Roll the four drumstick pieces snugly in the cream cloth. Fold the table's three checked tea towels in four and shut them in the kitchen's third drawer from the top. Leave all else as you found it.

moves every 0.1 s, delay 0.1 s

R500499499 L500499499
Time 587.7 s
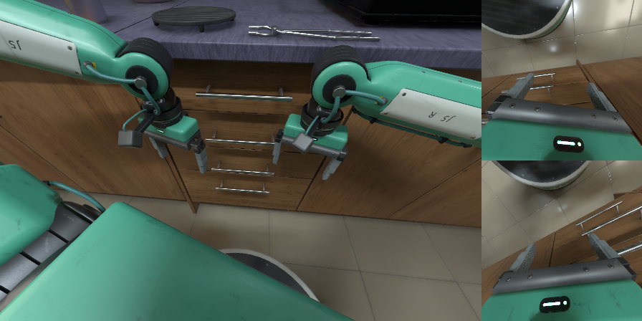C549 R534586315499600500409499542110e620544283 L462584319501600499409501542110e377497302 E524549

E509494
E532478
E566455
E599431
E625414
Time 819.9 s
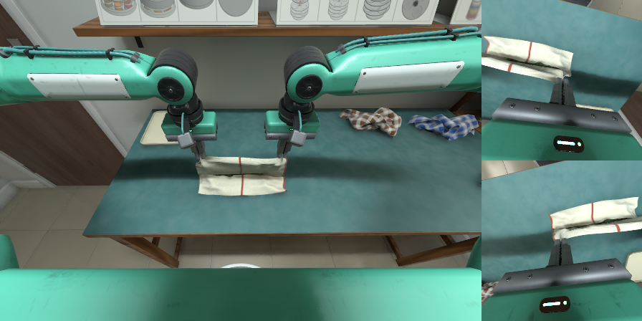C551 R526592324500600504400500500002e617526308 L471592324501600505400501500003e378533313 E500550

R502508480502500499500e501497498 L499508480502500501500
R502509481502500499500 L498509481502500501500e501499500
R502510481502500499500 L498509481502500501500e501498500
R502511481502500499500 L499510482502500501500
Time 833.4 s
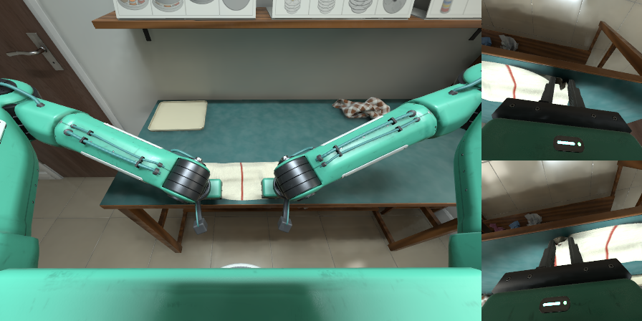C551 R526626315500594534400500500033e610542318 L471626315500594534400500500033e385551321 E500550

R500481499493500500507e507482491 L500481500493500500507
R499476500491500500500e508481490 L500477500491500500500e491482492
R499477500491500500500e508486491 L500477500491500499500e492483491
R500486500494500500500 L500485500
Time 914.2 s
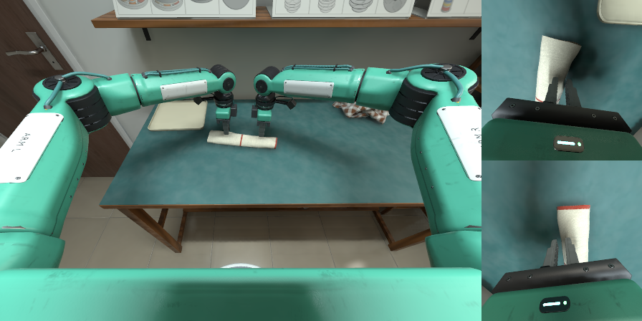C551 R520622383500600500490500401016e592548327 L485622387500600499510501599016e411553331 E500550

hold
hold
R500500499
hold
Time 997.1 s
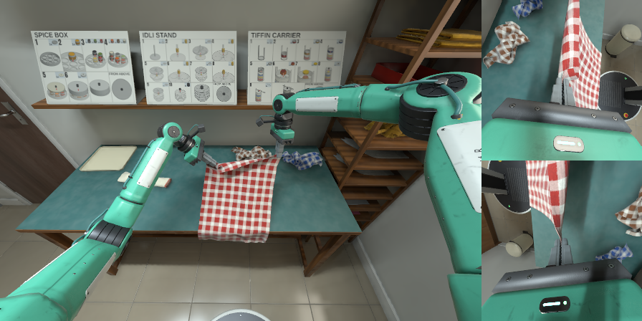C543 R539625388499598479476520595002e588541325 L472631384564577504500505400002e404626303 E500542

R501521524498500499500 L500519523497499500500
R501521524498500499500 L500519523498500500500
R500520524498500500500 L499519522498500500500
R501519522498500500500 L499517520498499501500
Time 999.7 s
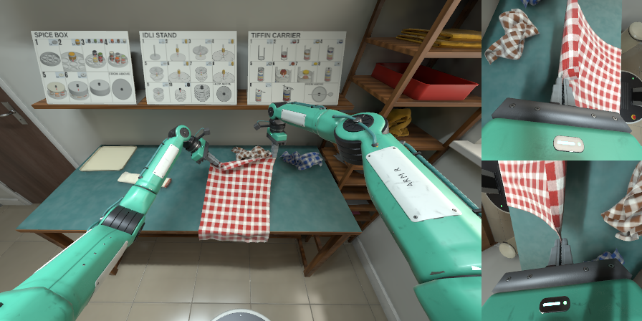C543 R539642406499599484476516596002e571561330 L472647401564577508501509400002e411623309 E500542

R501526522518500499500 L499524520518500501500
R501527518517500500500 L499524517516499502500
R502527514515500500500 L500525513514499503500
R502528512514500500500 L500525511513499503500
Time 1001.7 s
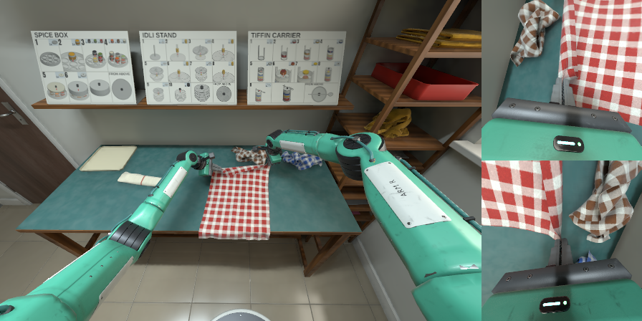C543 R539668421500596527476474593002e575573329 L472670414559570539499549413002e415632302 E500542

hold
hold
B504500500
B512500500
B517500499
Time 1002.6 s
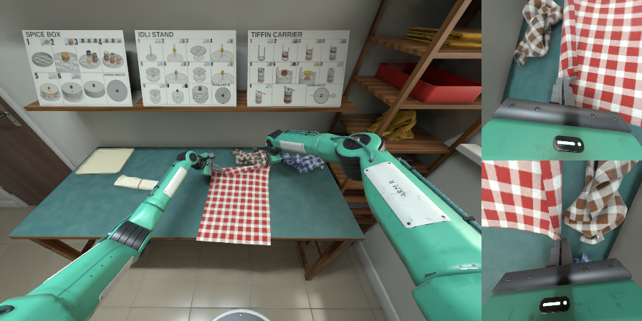C543 R539669420500596527476474593002e576573328 L472670413559570539499549413002e415632301 E500542

hold
hold
hold
hold
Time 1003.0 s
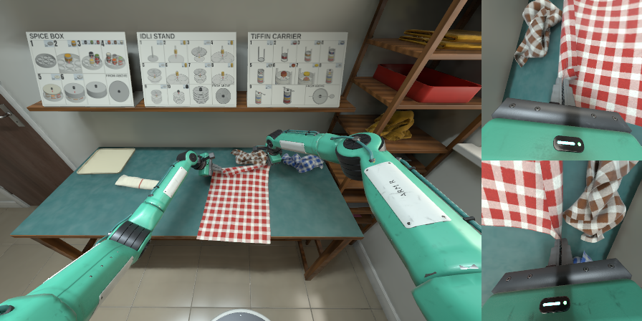C543 R539668421500596527476474593002e575573329 L472670414559570539499549413002e415631302 E500542

hold
hold
hold
L500499499
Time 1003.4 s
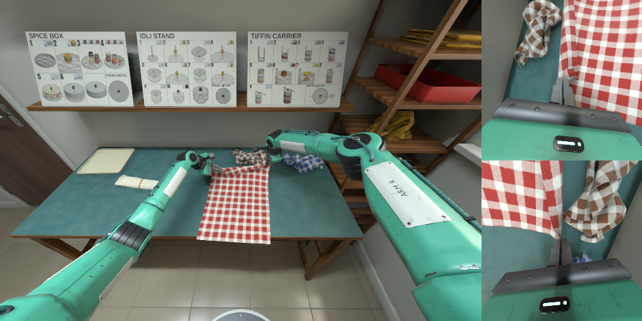C543 R539668421500596527476474593002e575573329 L472670414559570539499549413002e415632302 E500542

hold
hold
R499506499 L499505500
R499515500 L498512501
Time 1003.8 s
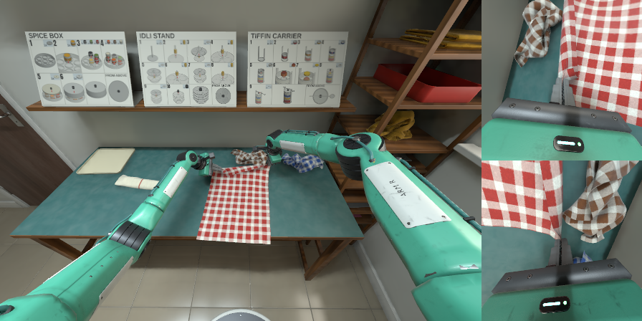C543 R539670421500596527475474593002e575574329 L472672415559570539499549413002e415632302 E500542

R498520500 L498516501
R499517501 L498515501
R499510500 L499508500
hold
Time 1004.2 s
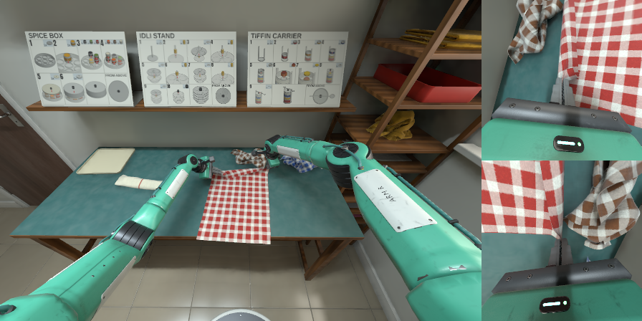C543 R538677421500596527476474593002e570581328 L472677415559570539499549413002e418632302 E500542

hold
hold
hold
hold
R501498498
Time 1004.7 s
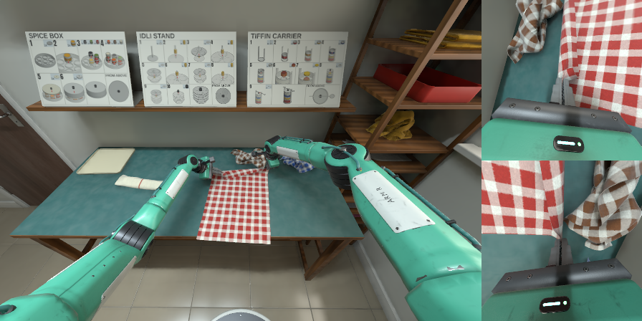C543 R538677422500596527476474593002e570581329 L472677415559570539499549413002e417632302 E500542

hold
hold
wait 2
R501498498500500500510 L500499499500500500510
R501498498500500500508 L500499499500500500508
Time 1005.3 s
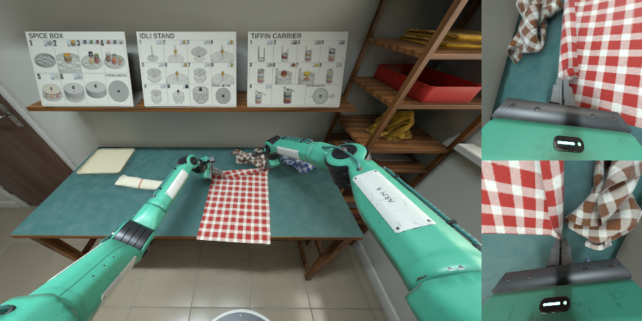C543 R539677422500596527476474593012e571581329 L471677415559570539499549413007e418632303 E500542

hold
hold
R499498498500500500510 L500499498500500500510
hold
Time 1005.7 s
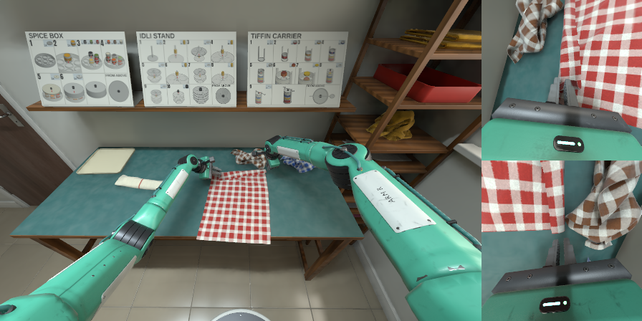C543 R538676422500596527476474593015e571581329 L472677415559570539499549413020e417632303 E500542

R500499498
hold
R500499498501500500510 L500498499500500500510
hold
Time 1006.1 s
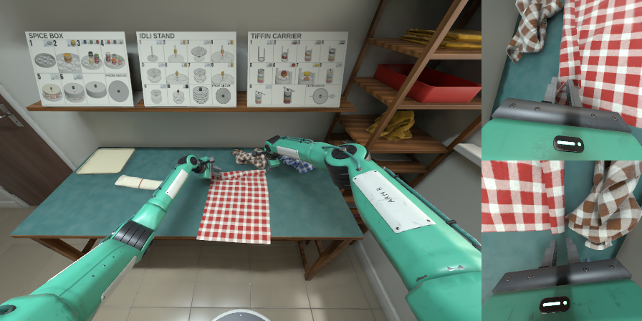C543 R538677422500596527476474593030e571581329 L471677415559570539499549413030e417632302 E500542

R501498498500500500500
hold
R502492497 L496494497
R504481495 L490484495
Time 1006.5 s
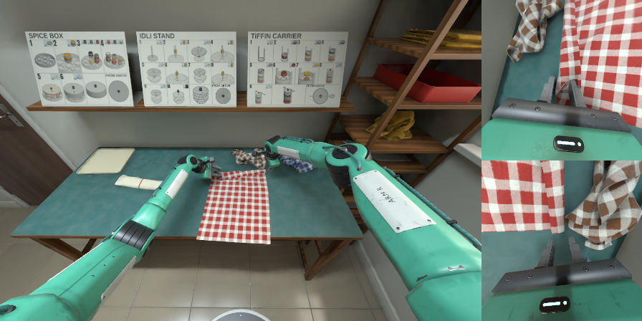C543 R539676421500596527476474593030e571580329 L471676415559570539499549413030e417632302 E500542

R507471494 L484477492
R507468493e514474501 L483475491
R506475494e508480501 L486480493
Re502495500
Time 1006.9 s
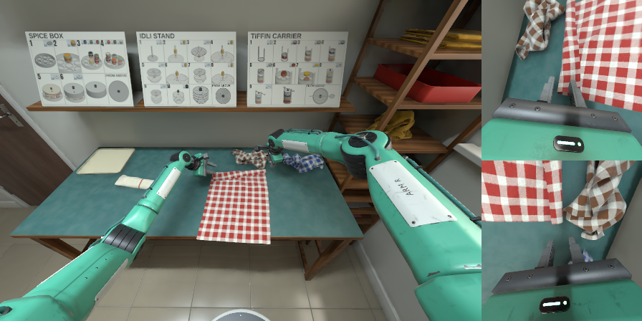C543 R541664420500596528476473593030e579569329 L464667412559570539500549413030e410632300 E500542

R500498498 L499497499
hold
hold
L500499498
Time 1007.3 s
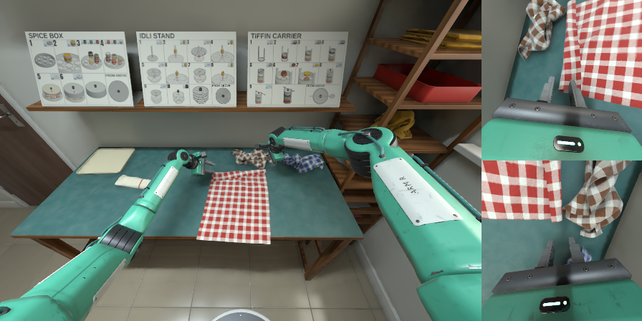C543 R541664420500596527476474593030e579569329 L464667412559570539499549413030e410632300 E500542

L500499498
R500498498
hold
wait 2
R499496490501494498500 L499495492502505505500
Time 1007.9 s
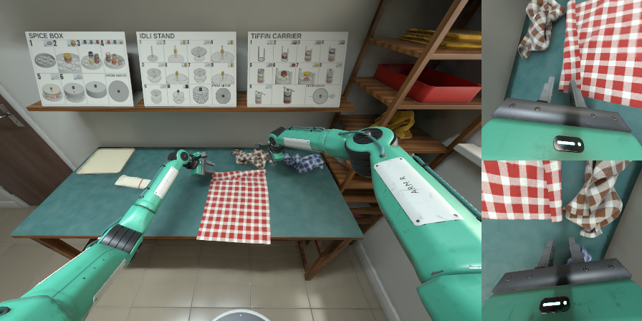C543 R541664419500596527476474593030e580569329 L464667412559570539499549413030e410632300 E500542

R499493482501487495503 L497492485504510511500
R499492478501484494500 L496490482505513513500
R498492478501484494500e516495496 L496491482505513513503
R498493479502484494500 L496491483505513513500
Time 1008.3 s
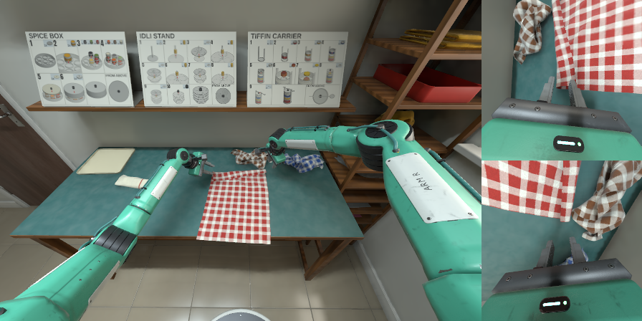C543 R541661412502596529455475586033e587563328 L462664406553577535477553418033e404631299 E500542

R498493480502484494500 L496492484505513513500
R497492480501485494500 L496491484505513513500
R498492479501485494500 L495491483505512512500
R498493479501484494500e511495496 L496491482504512512500
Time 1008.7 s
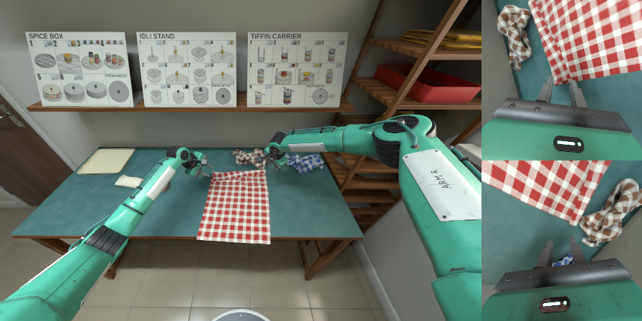C543 R539658404503595532435478572033e592558326 L460661399544584532452552429033e398629297 E500542

R498493479501484494503e513499495 L496491482504513513503e487492502
R498492479501484494500 L497491483505513513500e487490502
R498492480501485494500 L496491483505512513500
R498493479501485494500e510499496 L496492483504512513500
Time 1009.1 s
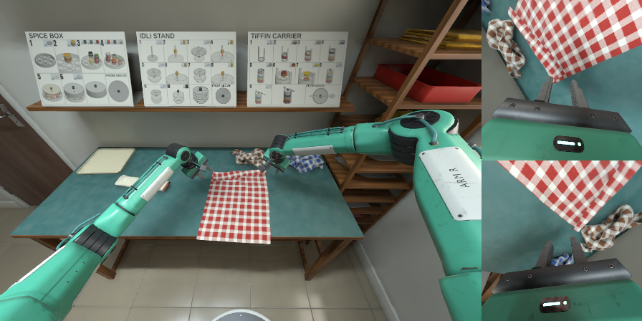C543 R538655396503594535418483554036e597555324 L458657392534589531431546443036e392626297 E500542

R498493479501484494500e513504495 L496491483504513513500
R499493480502484494500 L496491483505513513500
R498493480502485494500 L497491483505513513500
R497492480501485494500 L496492483504512513500
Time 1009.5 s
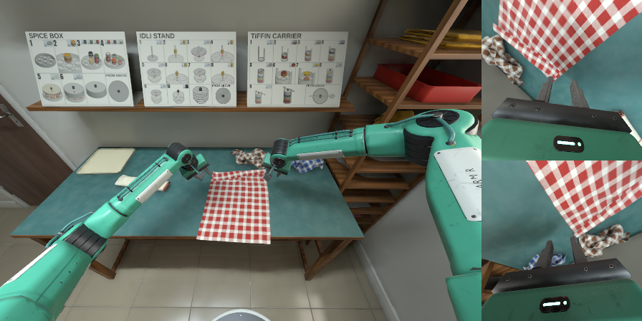C543 R537652387503593538406490534036e602553321 L456654386522592533414534461036e387623297 E500542

R497492479501484494503 L496491483504512512503
R498493479501484494500 L496491483505513512500
R499493480501484494500e507495496 L496491483505513513500
R498493480501485494500e507496496 L496491483504512513500
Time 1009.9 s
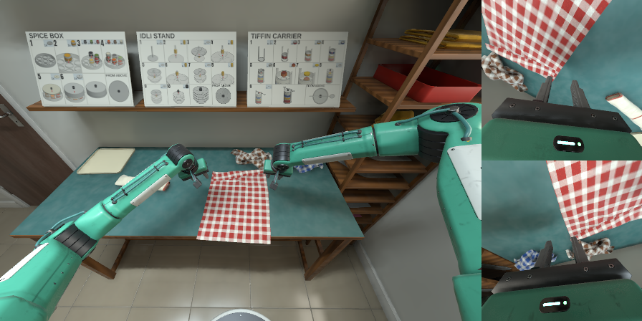C543 R536649379502592540401498510039e606550319 L455650379512592536404520480039e382619296 E500542

R498493480501485494500e507496496 L497491483504512513500
R498493479501484494500e510501495 L497492483505513513500
R498493481501485495500e510503495 L496492484505512512500
R499496487501491497500e506504497 L498494489503507507500
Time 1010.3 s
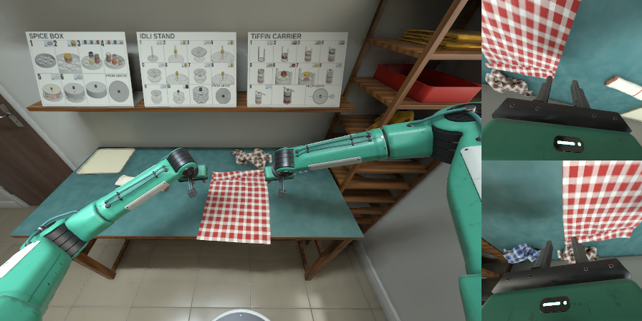C543 R535647371500591542401506488039e610549317 L453647372502591542400502499039e378616296 E500542

Re503504499
hold
R500499500 L500500500
L500500499
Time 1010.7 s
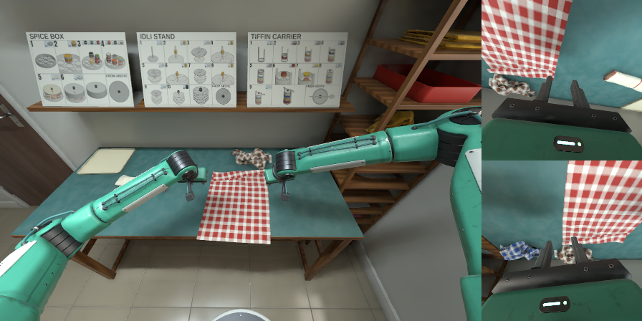C543 R535647370500591542401507485039e611550316 L453647372501591542400500501039e378616296 E500542

hold
Le498492505
Le492479510
Le488468513
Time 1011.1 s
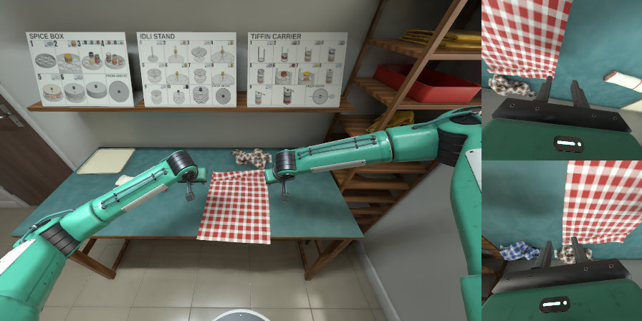C543 R535646370500591542401507485039e611550317 L453647372501591542400500501039e376611297 E500542

L500498499e489465514
Le491464514
Le493465513
Le495465512
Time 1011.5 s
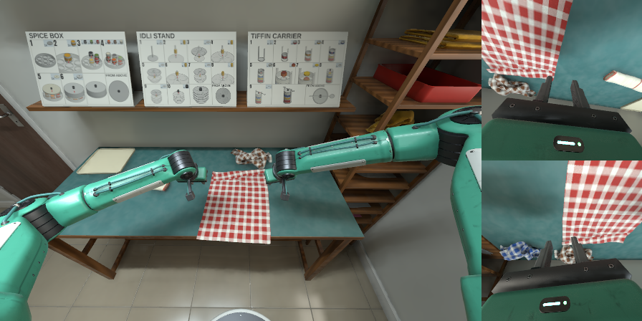C543 R535646370500591542401507485039e611550316 L453646372501590543400500501039e371596302 E500542

R500499499 L500499499e497465512
L501499499e499465512
Le501465512
Le504465512
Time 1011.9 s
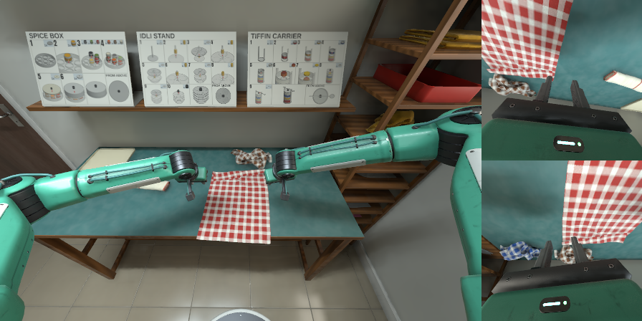C543 R535646370500591542401507485039e611550316 L453647372501590543400500501039e370581307 E500542

Le505466511
Le507465511
Le509465511
Re498502501 Le511464511
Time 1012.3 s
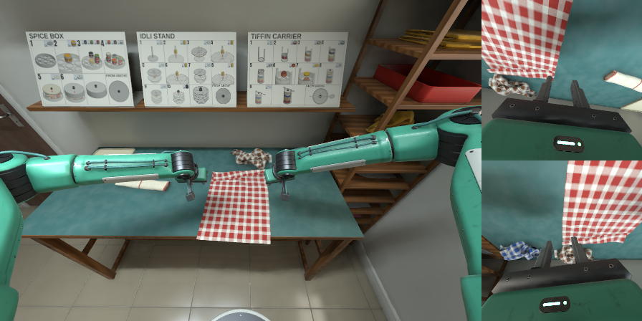C543 R535646370500591542401507485039e611550317 L453647372501590543400500501039e372566311 E500542

Le508474507
hold
hold
hold
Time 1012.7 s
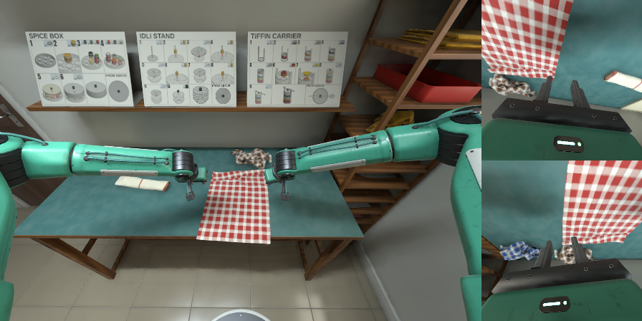C543 R535646370500591542401507485039e611550317 L453647372501591543400500501039e374560313 E500542

R499502491503495496500 L500503491502506505500
R498506483506491492500 L501506483505511510500
R497508478507489490500 L502507479507512511500
R497508478507489490500e494509505 L501507480507512511500e506500503
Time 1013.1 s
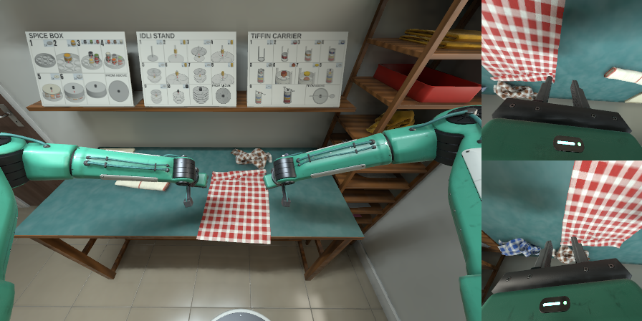C543 R534648365504587548405517476039e609550318 L453649366497588548401489512039e374560313 E500542

R497508479507490491500e498516503 L501508480507513511500
R497508479507490491500e495517504 L501507481507513512500
R498508479507489490500e495517504 L501508480507512512500
R497507479507489490500e496521503 L501507480507512511500
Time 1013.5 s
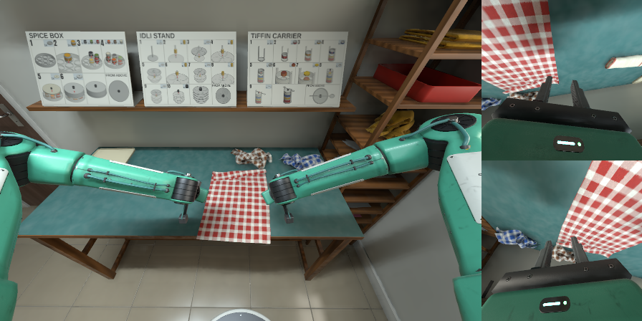C543 R533652357507581558413533464039e608557319 L453653358492581558409471528039e377561315 E500542

R497509479507489490500 L501509480507512511500
R497508479507489490500e494520503 L501508480507513511500e499524498
R498507479507489490500e497524501 L501507480507512511500e497528496
R497508479507490491500e499528499 L500508480506512511500e497528495
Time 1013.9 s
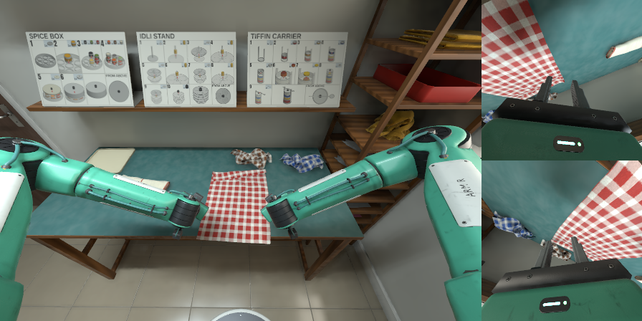C543 R532655348508574567426549455039e606566320 L453656350492573567421454540039e377568315 E500542

R497508479508490491500e498528499 L501508481507513512500e498525496
R498509479507489490500e497528498 L500508481507512512500e497526494
R498508479507489490500e498528497 L501508480507512511500e497525493
R497507479507489491500e498527496 L501508480507512511500e497523493
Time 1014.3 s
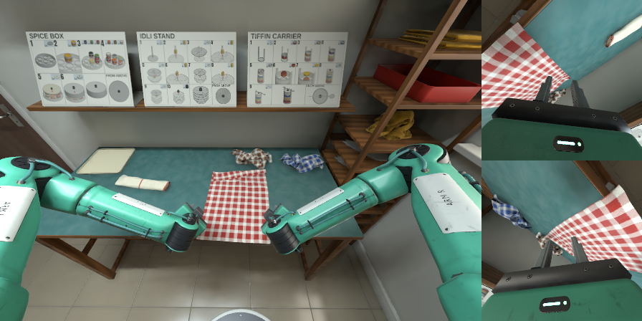C543 R530659340507565575441564450039e605578319 L453659343494565576438438548039e376579313 E500542

R497508479507489491500e498528495 L500508480507512511500e497523491
R497508480507489490500e498527494 L500507481507513511500e496522490
R497508479507489490500e498527493 L501508481507513511500e495522489
R497509479508490490500e498528492 L501509480507512511500e497524488
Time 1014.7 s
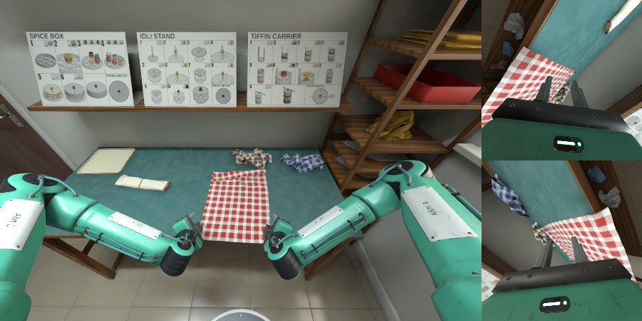C543 R529662331503557582459576449039e604589317 L453663335499556583459425551039e374588309 E500542

R498513480510492490500e496535489 L502512481509509511500e500532486
R498518481511494490500e495543484 L502517481511506511500e503541483
R497521482512495489500e495545481 L502520482512505511500e505544480
R497520482512496489500e494543478 L502520482512504511500e504542477
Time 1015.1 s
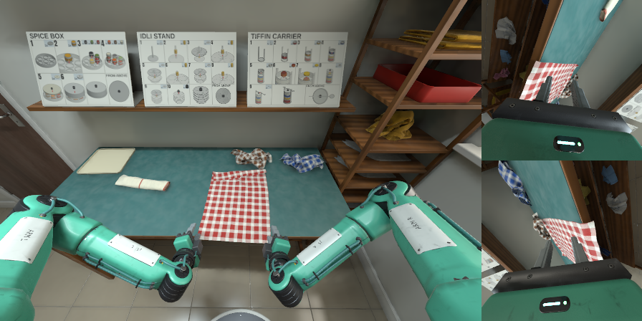C543 R528669323502543590476588458039e602606311 L454670327500544590477412542039e375604302 E500542

R497520481512496489500e495540476 L502520481512504511500e504539475
R497520481512495489500e497538474 L502520481512504511500e504537473
R498520482512495489500e498535473 L502520481512505512500e503534472
R498519483511496490500e498531474 L502519483511504511500e503529473
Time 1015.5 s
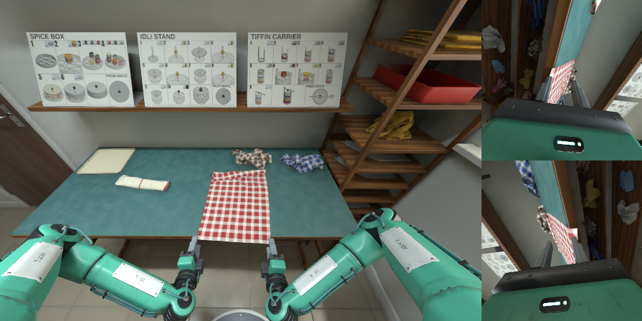C543 R526678316502527596494596473039e600623300 L455678320500527596494404527039e376620290 E500542

R499512489507497494500e499518483 L501512489507503506500e502517483
R499504495 L500504495503501502500e500506494
hold
hold
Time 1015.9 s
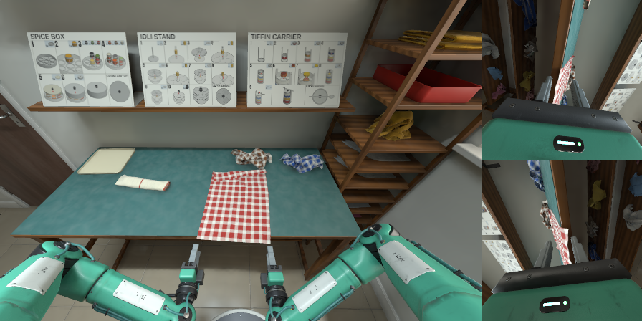C543 R526681313501521598500598479039e600627296 L455682317501521598500402521039e377625286 E500542

hold
hold
R501500500
hold
R501500500
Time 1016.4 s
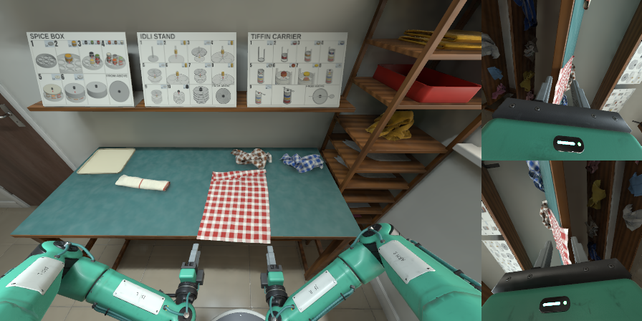C543 R526681314500521598500598479039e600627296 L455682317501521598500402521039e377625286 E500542

hold
hold
R501506510500503500500e504507490 L504505502500503500500e498501495
R501512520500506500500e507512482 L507509504500506500500e496503491
R502510520e507510484 L504507503e496502493
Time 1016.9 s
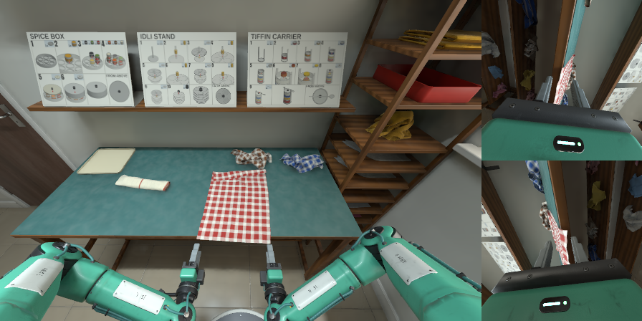C543 R526684318505521598499598479039e602630292 L456684318505521598501402521039e376626284 E500542

R501504514e506504492 Le498501497
R500501512500500500500e505501495
R500501512e504501496 L501499499
R501501512
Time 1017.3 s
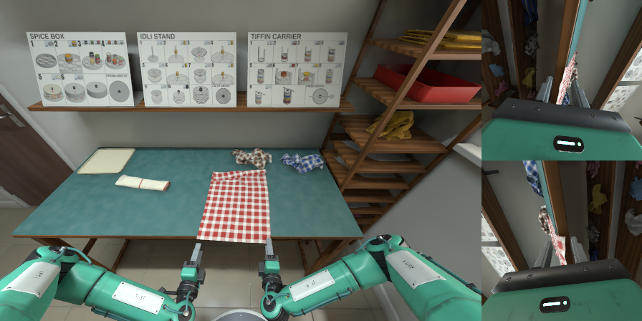C543 R526686324506521598499598479039e604631289 L456684318506521598501402521039e375626283 E500542

R501501511
hold
hold
R500499499
